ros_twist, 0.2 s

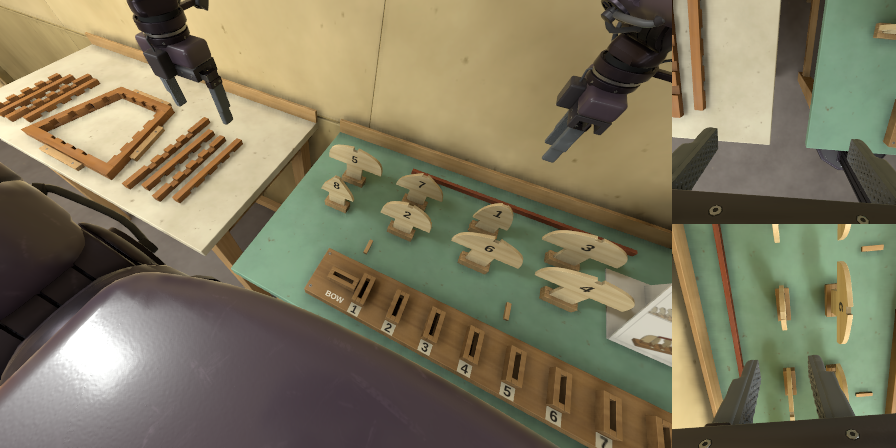R 645 -136 306, 0 0 -100, -100 0 0, 40. L 407 485 331, 0 0 -100, 0 -100 0, 110. Base. Head 28 57. Camera 117 36 646, 47 25 -85, 47 -88 0

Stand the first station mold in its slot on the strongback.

right_twist: {linear: {x: 0.000, y: -0.002, z: -0.032}, angular: {x: 0.00, y: 0.00, z: 0.00}}
right_gripper: {position: 0.040}
left_twist: {linear: {x: 0.001, y: -0.003, z: 0.001}, angular: {x: 0.00, y: 0.00, z: 0.00}}
left_gripper: {position: 0.110}
cmd_vel: {linear: {x: 0.000, y: 0.000}, angular: {z: 0.00}}
head: {pan: 0.00, tilt: 0.00}
